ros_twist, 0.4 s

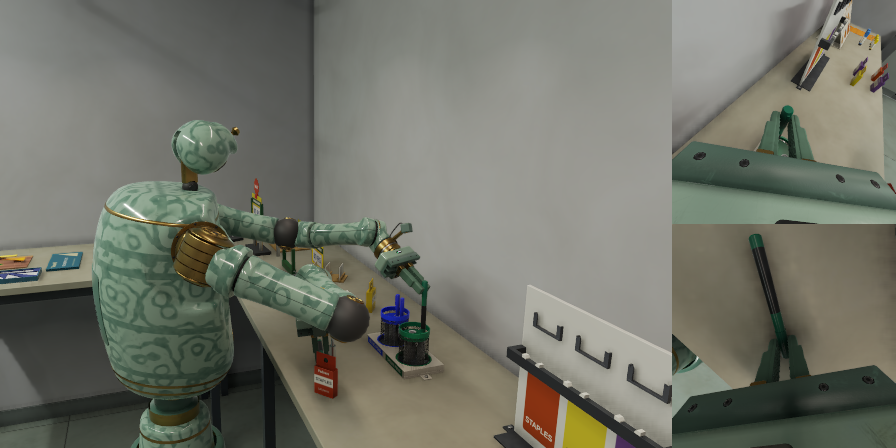R 370 -88 867, 10 -3 -99, 96 -27 10, 13. L 599 -188 1064, 32 -80 -51, -93 -37 0, 13. Base. Camera -71 -1351 1540, 34 91 -23, 94 -35 1

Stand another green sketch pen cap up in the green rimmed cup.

right_twist: {linear: {x: 0.000, y: 0.000, z: 0.000}, angular: {x: 0.00, y: 0.00, z: 0.00}}
right_gripper: {position: 0.009}
left_twist: {linear: {x: -0.002, y: 0.001, z: -0.071}, angular: {x: 0.00, y: 0.00, z: 0.00}}
left_gripper: {position: 0.009}
cmd_vel: {linear: {x: 0.000, y: 0.000}, angular: {z: 0.000}}
